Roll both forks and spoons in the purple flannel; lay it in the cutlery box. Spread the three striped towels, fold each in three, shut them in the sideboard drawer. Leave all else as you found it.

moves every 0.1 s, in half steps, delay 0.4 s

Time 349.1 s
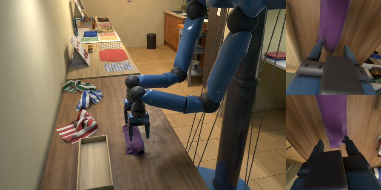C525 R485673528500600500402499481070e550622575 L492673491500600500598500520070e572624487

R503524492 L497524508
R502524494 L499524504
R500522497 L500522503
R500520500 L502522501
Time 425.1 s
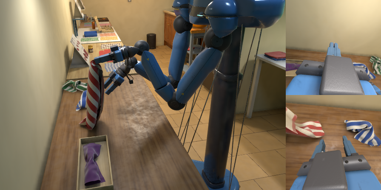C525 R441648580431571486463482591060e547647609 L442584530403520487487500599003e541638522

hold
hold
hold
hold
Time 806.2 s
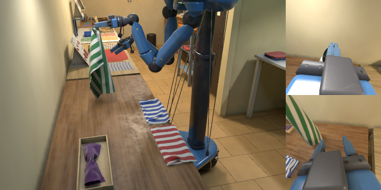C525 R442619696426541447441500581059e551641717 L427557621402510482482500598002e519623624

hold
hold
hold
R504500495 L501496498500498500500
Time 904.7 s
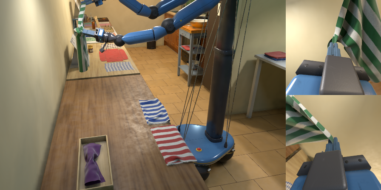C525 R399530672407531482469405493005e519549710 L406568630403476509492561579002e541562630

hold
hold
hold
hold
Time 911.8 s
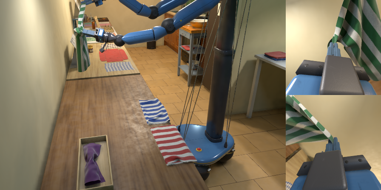C525 R399530672407531482469405493005e519549710 L406568630403476509492561579002e541562630

hold
R500500500 L500502500
R500510500e500512500 L500510500e502514501
R502524501e500528500 L501524498e503532500
R502538501e502540501 L501540498e502540501
R500546500e502546501 L498548499e497536500
R500552500e502548501 L500554500e494534501
R500546500e502544501 L500548500e497538500
R502540501e500542500 L500542500e500542500
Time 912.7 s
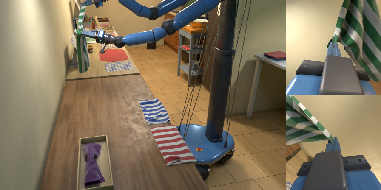C525 R399535672407531482469405493005e519555710 L407572630403476509492561579002e541567630

R503538502e500544500 L502542501e502546501
R502540501e500544500 L503542500e502546501
R502540501e500542500 L501542498e502544501
R500540500e500542500 L498542499e502544501
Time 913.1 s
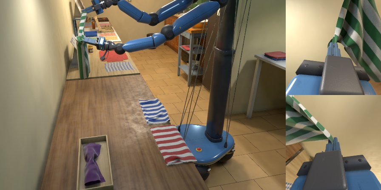C525 R399546672407531482469405493005e519565710 L406583630403476509492561579002e540576630

R500534500e498538499 L500534500e504550501
R502520501e498528499 L500522500e507544500
Le504518501
hold
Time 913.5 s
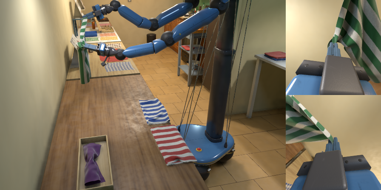C525 R399555672407531482469405493005e519575710 L406592630403476509492561579002e540585630

hold
hold
hold
hold
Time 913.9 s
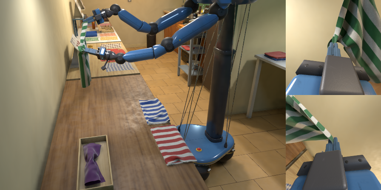C525 R399559672407531482469405493005e519578710 L406597630403476509493561579002e541591630

hold
hold
hold
hold
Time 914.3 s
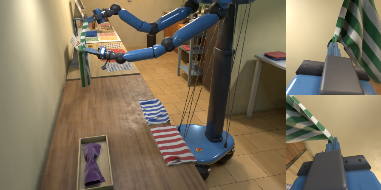C525 R399559672407531482469405494005e519578710 L406596630403476509492561579002e541591630

hold
R500498500
hold
R502498501
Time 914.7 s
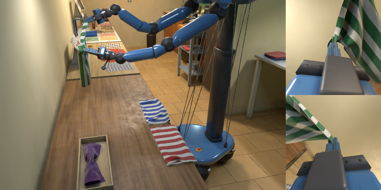C525 R399559672407531482469405494005e519578710 L406596630403476509492561579002e541591630

R502502507 L504502505501500498500
R502508517 L505508514
R504518531500500497500 L505518526501502498500
R507528540 L507528538501504496500
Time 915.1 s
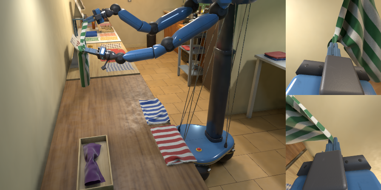C525 R399559672407531482469405494005e519578710 L406596630403476509492561579002e541591630

R512540544500500497500 L514536538501504496500
R518548543501500496500 L522542534502504497500
R525554534500500493500 L528546523502504497500
R528558526500500493500 L532548514
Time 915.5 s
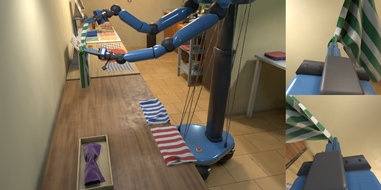C525 R399562677407533482468405494005e520583713 L407599634403477510494560580002e542593633

R533562520502500494500 L537548510500502497500
R538562516503500492500 L540548510
R542558514500500493500 L544542508
R544554511501500496500 L548534503500500503500
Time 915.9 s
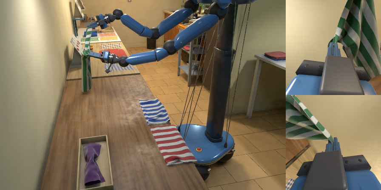C525 R404574685409536481464407493005e524593718 L412609641403480513498559580002e547600635

R548554509 L552530501
R551554508500500497500 L554528498500498503500
R551552508501500496500 L555526496
R550552510501500496500 L557526498
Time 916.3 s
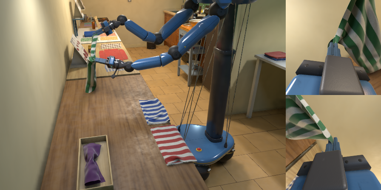C525 R411586688410541482460409492004e530601721 L420618642403481514500560580002e554607635

R550552510 L556526499
R550550510500500497500 L554526501
R549550512 L554528501500500500500
R549552512501500498500 L554528501
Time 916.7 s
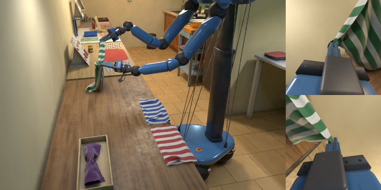C525 R422598690411543482458410491004e540611723 L432625642403480513498560580002e566617636

R550550510501500498500 L556526502500500500500
R550550510500502497500 L556524502
R552550511500500497500 L555524504500500497500
R553548510 L555524504
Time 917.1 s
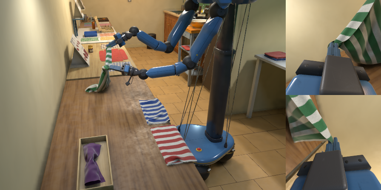C525 R433610693412545482456411491004e552620727 L444631642403480513498560580002e579624636

R553548510 L554522505501500498500
R550548510 L554518505501500498500
R552548511 L552518504500502497500
R552546511 L552518504500502497500
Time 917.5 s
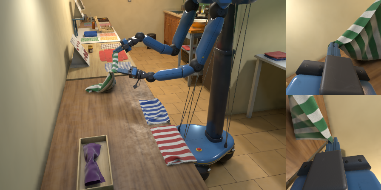C525 R445621695413546483455411491004e564626730 L457637642403481512499560580002e592629636

R553546510 L554518505500500497500
R553548510 L554520505500500497500
R553548512 L552520507502502497500
R552548511 L552522507501502496500
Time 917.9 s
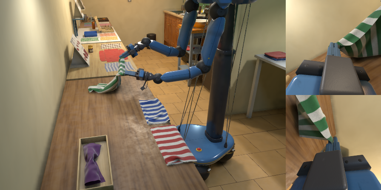C525 R456632697413547482454411491004e578631735 L469642643402483513500560580002e604632636

R552548511501500498500 L552526507499502494500
R552550511 L553530510500502493500
R552550511500500497500 L554534511500502493500
R553550510 L554536511499502492500
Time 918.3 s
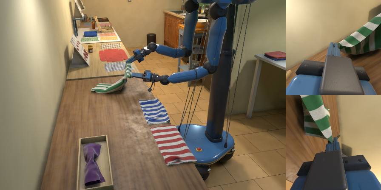C525 R468643700413546482454411491004e591633740 L481646644402486513502560580002e615633636

R550550510500500497500 L553540510500502490500
R550550510 L553542510500504490500
R548552509502500497500 L550544510500504490500
R546556509 L546548509501502488500
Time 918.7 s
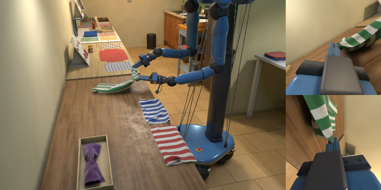C525 R480654702414548482453412491004e603632745 L493653646401491515507560580002e626632636

R541556508500500497500 L543554510500502487500
R540558507499500494500 L543558510499504484500
R534554508501500496500 L538556509501504486500
R528548506 L530552507498502489500
